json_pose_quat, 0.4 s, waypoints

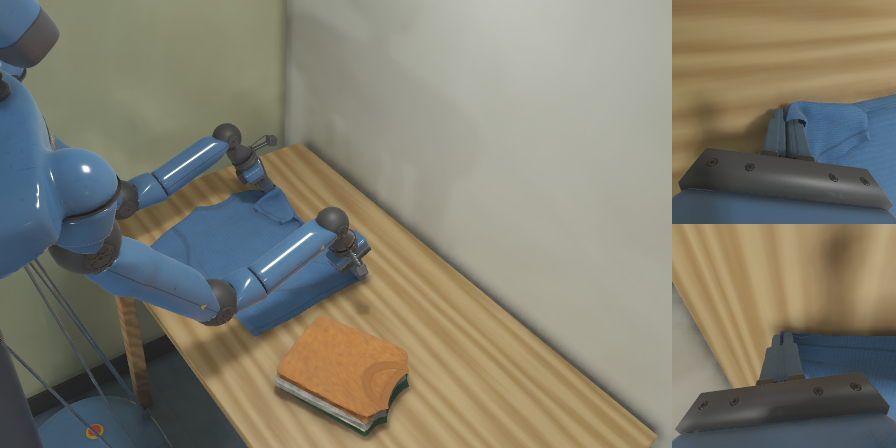R 717 -186 823, 44 0 -90, -90 0 -44, 3. L 713 204 827, 49 -20 -85, -35 -94 2, 6. Base. Camera -148 -1115 2016, 49 59 -64, 80 -60 6
{"right": {"position": [0.717, -0.186, 0.823], "rotation": [0.160, -0.689, 0.689, -0.159], "gripper": 0.003}, "left": {"position": [0.713, 0.204, 0.827], "rotation": [0.058, 0.946, -0.168, 0.271], "gripper": 0.006}, "base": [0.000, 0.000, 0.000]}

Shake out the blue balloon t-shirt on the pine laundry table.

{"right": {"position": [0.717, -0.186, 0.822]}, "left": {"position": [0.714, 0.204, 0.827], "gripper": 0.021}}
